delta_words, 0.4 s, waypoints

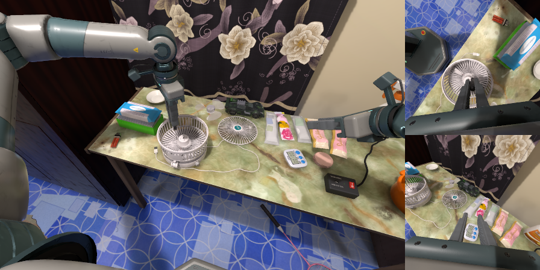R 346 400 402, -21 71 67, 95 0 30, 30. L -101 456 475, 0 100 0, -48 0 88, 14. Base. Head 17 48. Camera 614, 0 75 67, 100 0 0

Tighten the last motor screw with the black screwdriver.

R away 1 L up 5 ccw 29 close 13 B500500500
